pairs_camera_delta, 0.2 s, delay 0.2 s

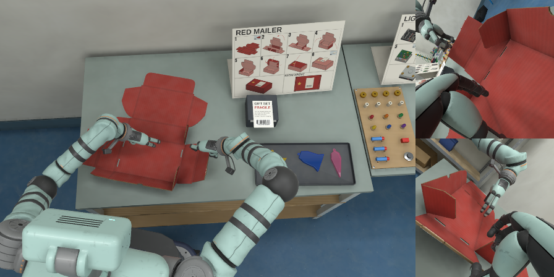R -17 53 1358, -17 30 94, -93 -36 -5, 30, tips 12 10 91, 13 69 92, 5 37 62. L -239 17 1420, 3 16 99, -99 -14 6, 77, tips 16 7 103, 19 -76 107, 3 -90 105. Base. Camera 1395, 1 -36 -93

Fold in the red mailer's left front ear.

R: position x=-3 y=-19 z=-45 rotation rx=+1.6 ry=+1.9 rz=-1.8 grip=+1 thumb thumb_x=+1 thumb_y=+0 thumb_z=+0 index index_x=+0 index_y=+0 index_z=+0 middle middle_x=+0 middle_y=+0 middle_z=+0 | L: position x=-65 y=+35 z=-56 rotation rx=-3.1 ry=+4.7 rz=-17.0 grip=+3 thumb thumb_x=-3 thumb_y=+4 thumb_z=+0 index index_x=+0 index_y=-13 index_z=-3 middle middle_x=+0 middle_y=+1 middle_z=+0 | base forward=+0 left=+0 turn_left=+0.0
